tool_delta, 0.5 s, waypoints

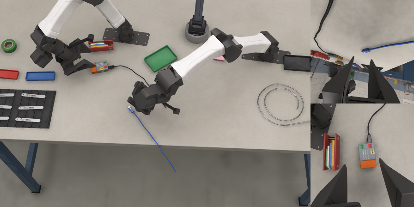R -313 1449 1005, 48 87 10, 27 -4 -96, 75. L -111 1465 788, -65 71 29, -37 5 -93, 37. Camera 1513, -3 88 48, 100 4 0

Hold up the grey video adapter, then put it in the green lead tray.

R493504505499500504500 L497503508500499502500
